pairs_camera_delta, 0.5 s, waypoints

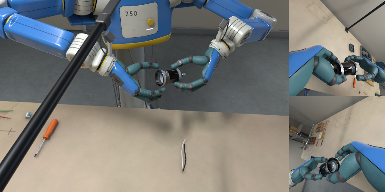R 39 -50 728, 89 -14 43, 22 96 -14, 58, tips 15 10 125, 21 84 126, 4 83 125. L 97 -61 750, -98 16 12, -15 -98 12, 38, tips 16 -19 124, 20 -71 125, 4 -73 125. Base. Camera 742, 0 -71 -70

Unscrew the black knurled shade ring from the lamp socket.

R: position x=+1 y=-1 z=+0 rotation rx=+62.8 ry=-9.9 rz=+30.4 grip=-1 thumb thumb_x=-1 thumb_y=+0 thumb_z=+0 index index_x=+0 index_y=+1 index_z=+0 middle middle_x=+0 middle_y=+1 middle_z=+0 | L: position x=+0 y=-3 z=+1 rotation rx=-26.4 ry=+4.3 rz=-12.7 grip=-15 thumb thumb_x=+2 thumb_y=-29 thumb_z=-8 index index_x=-1 index_y=+18 index_z=-5 middle middle_x=+1 middle_y=+12 middle_z=-3 | base forward=+0 left=+0 turn_left=+0.0
